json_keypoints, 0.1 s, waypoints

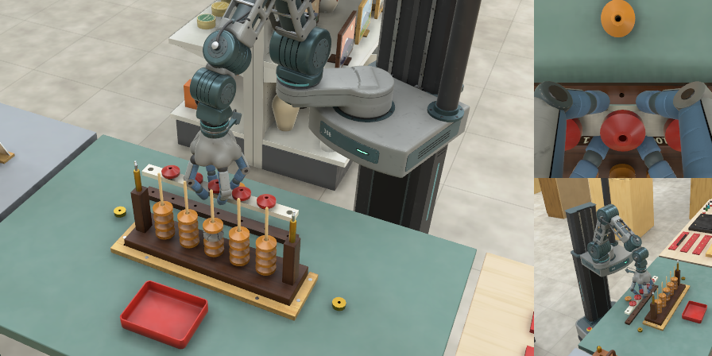R 506 -53 86, 0 0 -100, 43 90 0, 43, tips 0 -32 157, 32 0 157, 0 30 156, -30 0 157. Base. Camera 1262 828 1044, -56 -54 -62, -70 71 1
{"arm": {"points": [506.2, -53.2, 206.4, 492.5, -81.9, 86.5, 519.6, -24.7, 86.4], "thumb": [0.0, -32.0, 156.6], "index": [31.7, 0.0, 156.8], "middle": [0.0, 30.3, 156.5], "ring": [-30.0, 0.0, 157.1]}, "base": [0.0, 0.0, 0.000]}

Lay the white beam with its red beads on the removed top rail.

{"arm": {"points": [505.2, -54.5, 176.3, 494.5, -76.7, 56.3, 515.3, -32.9, 56.2], "thumb": [0.0, -23.3, 153.8], "index": [17.7, -2.0, 151.8], "middle": [1.0, 18.2, 152.4], "ring": [-16.0, -2.0, 152.1]}, "base": [0.5, 0.0, 0.000]}
